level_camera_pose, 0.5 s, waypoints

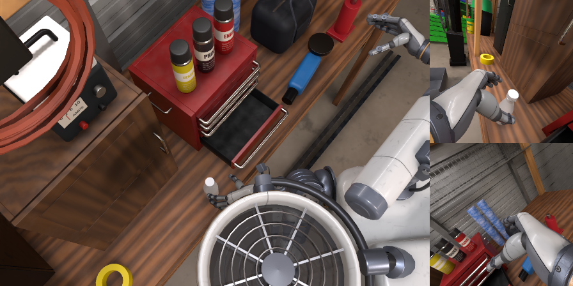R 433 897 684, -94 31 10, 8 -8 99, 96, tips 15 -12 123, 21 106 124, 4 106 125, -13 107 122, -28 104 102. L -17 1248 320, -60 62 50, 69 10 71, 88, tips 15 5 124, 21 -98 125, 4 -98 125, -12 -99 122, -28 -97 106. Camera 1432, -3 93 36, 100 3 0
R608724421406531510508492599096t500500500i500500500m500500500r500500500l500500500 L496812330440562550569510571088t500500500i500500500m500500500r500500500l500500500

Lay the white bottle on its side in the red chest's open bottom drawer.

L498822326445567550567499574088i500500501r500499500l500498499
